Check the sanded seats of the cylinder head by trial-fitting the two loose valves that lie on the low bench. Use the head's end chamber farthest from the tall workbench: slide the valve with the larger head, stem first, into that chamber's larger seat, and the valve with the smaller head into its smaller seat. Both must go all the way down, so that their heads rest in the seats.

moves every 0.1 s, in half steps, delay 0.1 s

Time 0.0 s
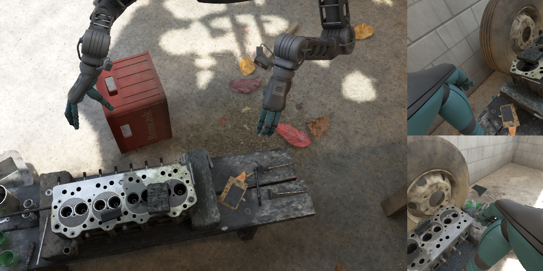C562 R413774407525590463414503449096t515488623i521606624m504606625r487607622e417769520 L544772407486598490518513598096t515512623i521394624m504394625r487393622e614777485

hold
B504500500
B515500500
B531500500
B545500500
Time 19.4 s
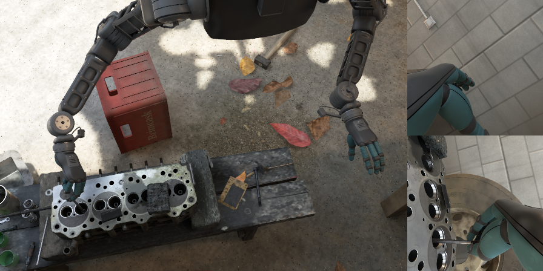C562 R396804353466571438571476434002t515537624i524554625m507555625r490543556e429758477 L621792376519571432481570568096t515512623i521394624m504394625r487393622e640761510

R499504503r500499502
R497504503t502503499r500499502
R496504506m501500500r500499502
R496502506t502504499m500499499
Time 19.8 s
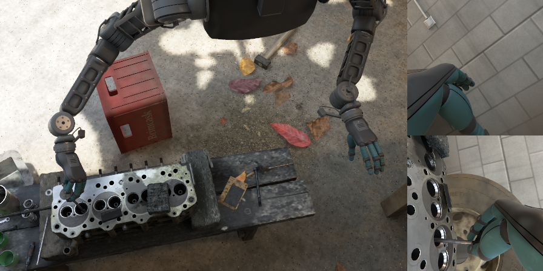C562 R395804354466570437572476435003t514537624i523555625m506555625r490542558e430759477 L621792376519571432481570568096t515512623i521394624m504394625r487393622e640761510

R496502506t502505499m500498499
R497502503501502502500t502506498i499497499r500501500
R503502497507502506500t502506498i499496499r500501499e482484503
R511502489511500511500r500501498
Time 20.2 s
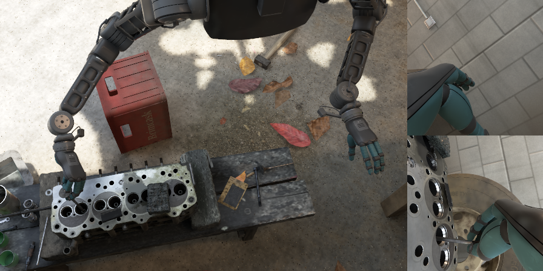C562 R394805355465570438571477434002t515537624i523555625m506554624r490542559e429758478 L621792376519571432481570568096t515512623i521394624m504394625r487393622e640761510

R518502485514498514500
R520504484514500514500
R522506485514500514500
R520508486511500513500e472476487
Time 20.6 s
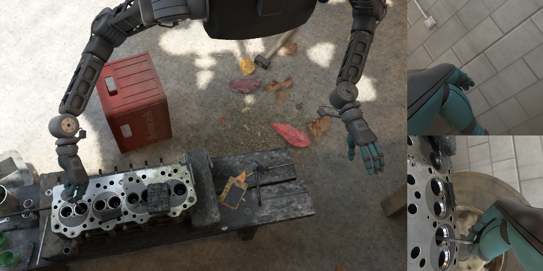C562 R397804352459572444573489432002t515537624i523555625m506554624r490542558e422752477 L621792376519571432481570568096t515512623i521394624m504394625r487393622e640761510

R515510490507500508500e482486488
R510512492504500505500
hold
hold
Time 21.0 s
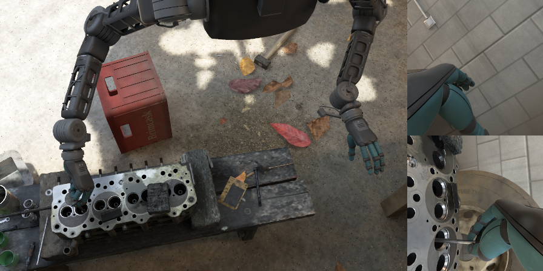C562 R400806350455572447573496432002t515538624i523555625m506553624r490542558e420750475 L621792376519571432481570568096t515512623i521394624m504394625r487393622e640761510

hold
hold
R501486502
R501468502
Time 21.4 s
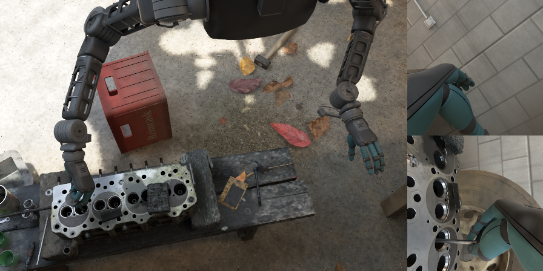C562 R400805350455572447573497432002t515538624i523555625m506553624r490542558e420750475 L621792376519571432481570568096t515512623i521394624m504394625r487393622e640761510

R495456504496500495500
R488456507492500490500
R483464513488500485500
R484472515485500484500
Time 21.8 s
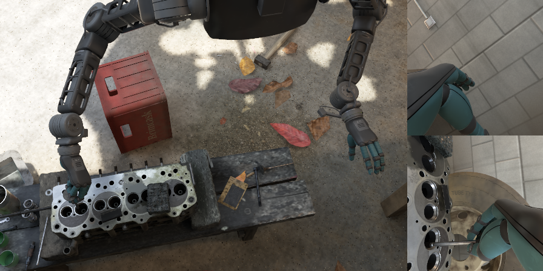C562 R398797351459572444573489433002t515538624i523556625m506553624r490542558e420748478 L621792376519571432481570568096t515512623i521394624m504394625r487393622e640761510

R484480515485502482500
R485480512485502484500
R490488506
R494494502497500497500
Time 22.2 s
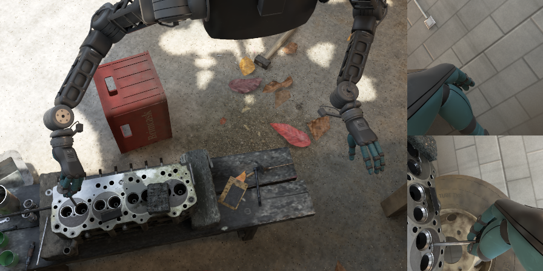C562 R396794354466571438571476433002t515538624i523555625m506553624r490542558e425752480 L621792376519571432481570568096t515512623i521394624m504394625r487393622e640761510

hold
hold
hold
R500504500500498494500
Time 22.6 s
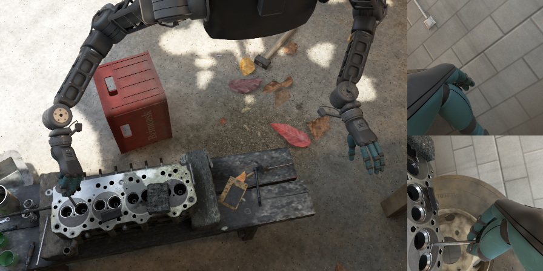C562 R395793354466570438571476433002t515538624i523555625m506553624r490542558e425752480 L621792376519571432481570568096t515512623i521394624m504394625r487393622e640761510

R497506499499498485500
R497506499498498484500
R497504499499498485500
hold
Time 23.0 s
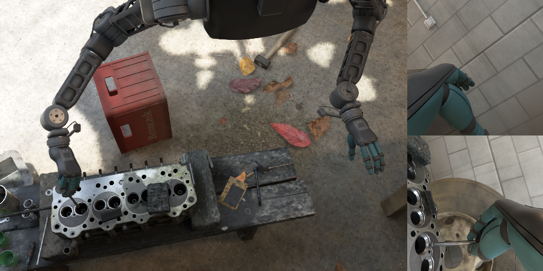C562 R395795353474573437569468435002t515538624i523555625m506553624r490542558e426755478 L621792376519571432481570568096t515512623i521394624m504394625r487393622e640761510

hold
hold
R501516497502500499500
R503534497e501506491
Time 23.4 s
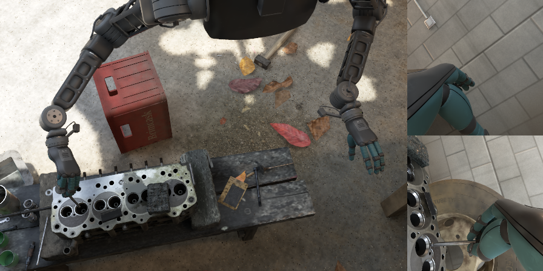C562 R395796353475573437569467435002t515538624i523555625m506553624r490542558e426755477 L621792376519571432481570568096t515512623i521394624m504394625r487393622e640761510

R503542497502500499500
R502538499
R500532500t501504499
R498524501
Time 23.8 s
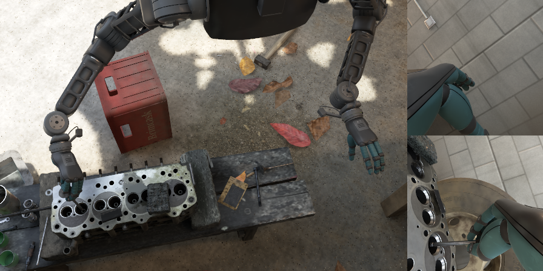C562 R396804353475574437568468435002t515538624i523555625m506553624r490542558e428758475 L621792376519571432481570568096t515512623i521394624m504394625r487393622e640761510

R500512500
R500504500
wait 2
R500502500
R501506502499500503500
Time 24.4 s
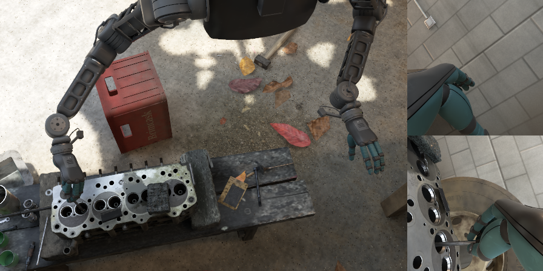C562 R396805353475574437569468435002t515538624i523555625m506553624r490542558e428758475 L621792376519571432481570568096t515512623i521394624m504394625r487393622e640761510

R501508502
R500508500
R498504501
R496500501
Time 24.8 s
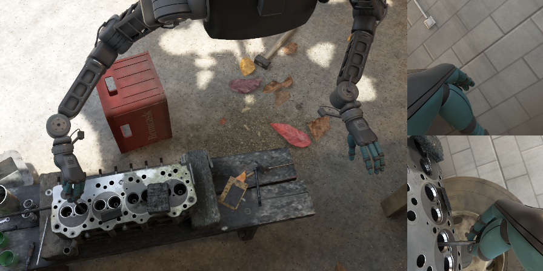C562 R396807353474573437569468435002t515538624i523555625m506553624r490542558e429759474 L621792376519571432481570568096t515512623i521394624m504394625r487393622e640761510

R495498504
R494500507
R494500507
hold
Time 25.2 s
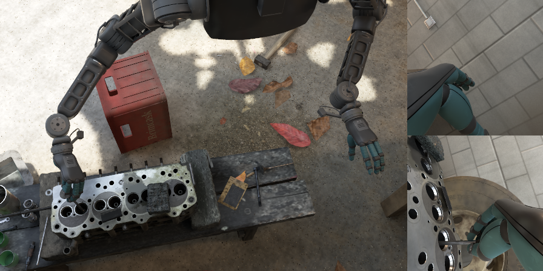C562 R395807354474573437569468435002t515537624i523555625m506553624r490542558e429759475 L621792376519571432481570568096t515512623i521394624m504394625r487393622e640761510

R503500497507500506500
R509500490511500511500r500500501
R516500485514500514500t501504499
R518502485514500514500
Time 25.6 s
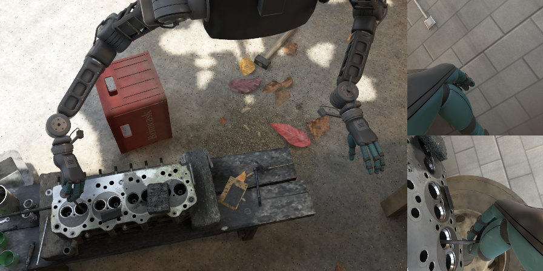C562 R395807354472575440570473434002t515537624i523555625m506553624r490542558e427757475 L621792376519571432481570568096t515512623i521394624m504394625r487393622e640761510

R518502485514500514500
R516504485511500511500e469470491
R513506489507500508500
R510508492504500505500
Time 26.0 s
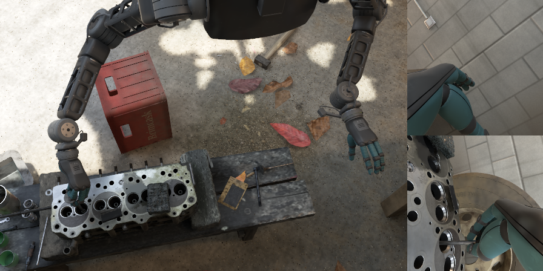C562 R399808350464577447572487432002t515537624i523555625m506553624r490542558e420750473 L621792376519571432481570568096t515512623i521394624m504394625r487393622e640761510

Ri500497499r500499501
hold
hold
Ri499497499
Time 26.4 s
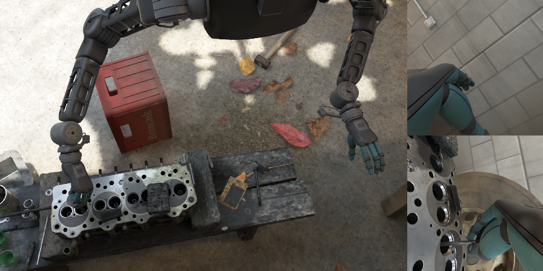C562 R400809350463577448572488432002t515537624i524555625m506553624r490542559e419750473 L621792376519571432481570568096t515512623i521394624m504394625r487393622e640761510

hold
R500508500t500502500i500498500
R500520500t500499500i501500500
R500530500t500498500i500502500m500502500
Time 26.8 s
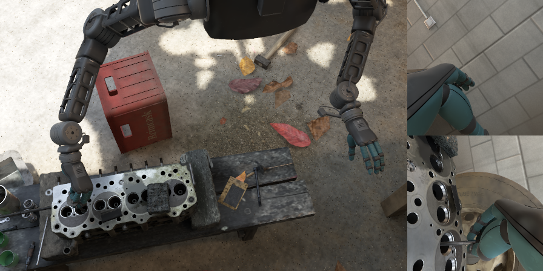C562 R399809350463577448572488432002t515537624i524556626m506553624r490541559e419750473 L621792376519571432481570568096t515512623i521394624m504394625r487393622e640761510

R499534498t500496500i500504500m500505500
R499532498t500493500i500508500m500510501r500500502
R497528499i500507500m500510501r500499504
R498520501t500497500m500508501r500499505
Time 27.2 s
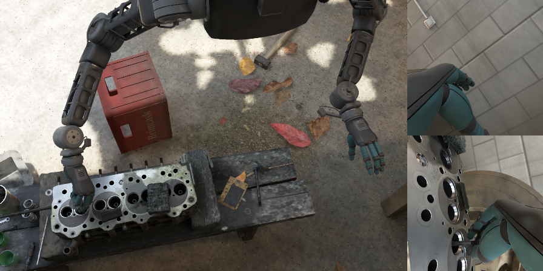C562 R399815349463577448572488432012t515533624i524560625m506559624r490541560e422754471 L621792376519571432481570568096t515512623i521394624m504394625r487393622e640761510

Rm500505500
Rr500500502
Rr500500501
Rm500499500r500500501
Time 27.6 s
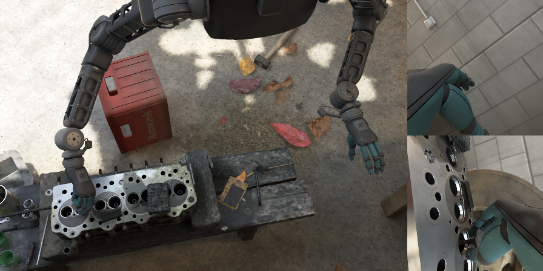C562 R399818350463577448572488432022t515529624i524564625m506568625r490540565e423755470 L621792376519571432481570568096t515512623i521394624m504394625r487393622e640761510

Rm500498500
Rm500497500
Rm500497500
Rm500497500
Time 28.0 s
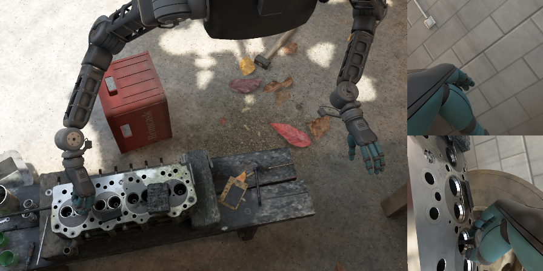C562 R399818350463577448572488432021t515529624i524564625m506566626r490540566e423755470 L621792376519571432481570568096t515512623i521394624m504394625r487393622e640761510

Rm500497499
hold
Rt500493500i500507500m501505499
Rt500480500i500517500m501518500
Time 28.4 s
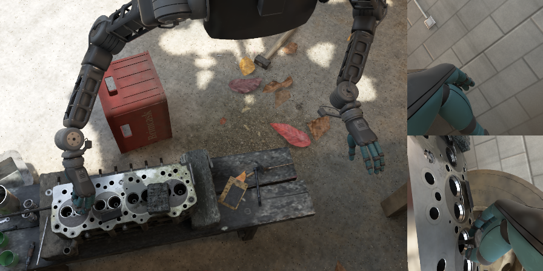C562 R399818350463577448572488432023t515528624i524566625m506566625r490540566e423755470 L621792376519571432481570568096t515512623i521394624m504394625r487393622e640761510

Rt500482500m500520499
Rt500490500m500516499
Rt500498500m499503500
Rm500497501
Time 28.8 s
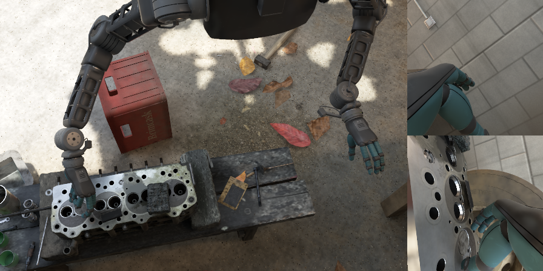C562 R399818350463577448572488432058t515511625i524581626m507586624r490540566e423755470 L621792376519571432481570568096t515512623i521394624m504394625r487393622e640761510

hold
Rm500498500
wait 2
R502476499
R503448501
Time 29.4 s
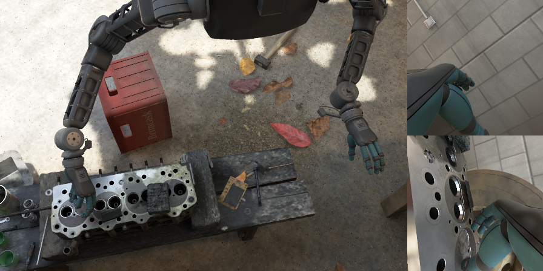C562 R399818350463577448572488432055t515511625i524581625m506582625r490540566e422754471 L621792376519571432481570568096t515512623i521394624m504394625r487393622e640761510

R505420502502500499500
R513408506503500497500
R542410509506502489500
R570424516511504483500
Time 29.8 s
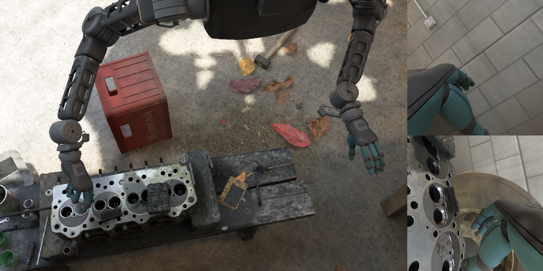C562 R401801350464578449572488431055t515511625i524581625m506582625r490540566e417746476 L621792376519571432481570568096t515512623i521394624m504394625r487393622e640761510

R595450523513504478500
R604470526513504473500
R608480529514506471500
R608482529517506472500
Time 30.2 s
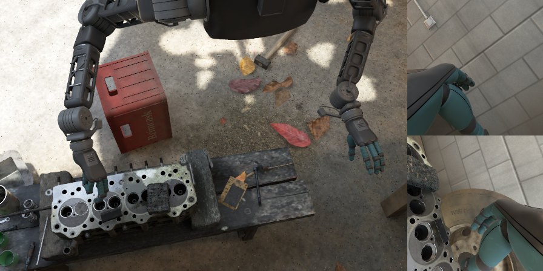C562 R420792355476587457567483428055t515511625i524581625m506582625r490540566e418744480 L621792376519571432481570568096t515512623i521394624m504394625r487393622e640761510

R608486529517506472500
R608490529515506473500
R608492531515506473500
R608496536515506473500
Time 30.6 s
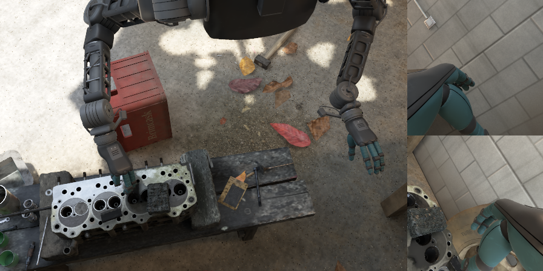C562 R443790361491594468560479423055t515511625i524581625m506582625r490540566e422747483 L621792376519571432481570568096t515512623i521394624m504394625r487393622e640761510

R606500536515506473500
R606504536514504475500
R606506536514504475500
R604508537514504475500
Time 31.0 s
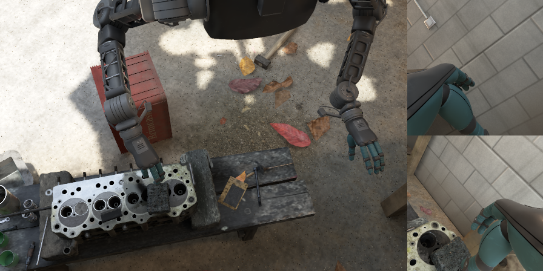C562 R462790368505597476554477419055t515511625i524581625m506582625r490540566e426751485 L621792376519571432481570568096t515512623i521394624m504394625r487393622e640761510

R605510539514506475500
R605512539514506475500e555532520
R605512539513506473500e560530522
R603514540513504473500e560526522
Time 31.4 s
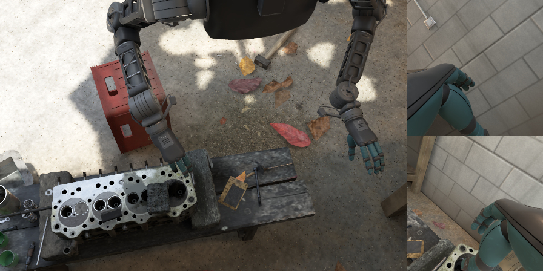C562 R484792376521597485546477414055t515511625i524581625m506582625r490540566e435757488 L621792376519571432481570568096t515512623i521394624m504394625r487393622e640761510

R601522538514504475500
R600532537514506475500
R597546534516506475500e542510514
R589560532515506473500e521506505
